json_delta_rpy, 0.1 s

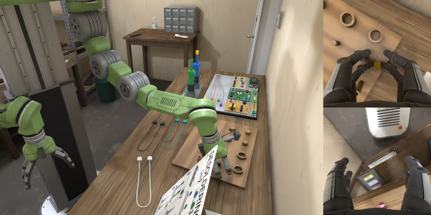R 272 -146 841, 0 0 -100, 9 100 0, 126, tips 18 -74 147, 18 74 147, -18 74 147, -18 -74 147. L 693 298 835, 23 26 -94, 74 -67 0, 28, tips 18 22 146, 18 -22 147, -18 -22 146, -18 22 146. Base. Camera 959 -232 1427, -63 58 -51, 69 72 -3

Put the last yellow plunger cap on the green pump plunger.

{"left": {"grip": 0.18, "thumb": {"thumb_x": 0.0, "thumb_y": -5.1, "thumb_z": 0.0}, "index": {"index_x": 0.0, "index_y": 4.7, "index_z": 0.6}, "middle": {"middle_x": 0.0, "middle_y": 5.0, "middle_z": 0.3}, "ring": {"ring_x": 0.0, "ring_y": -5.5, "ring_z": 0.2}}}
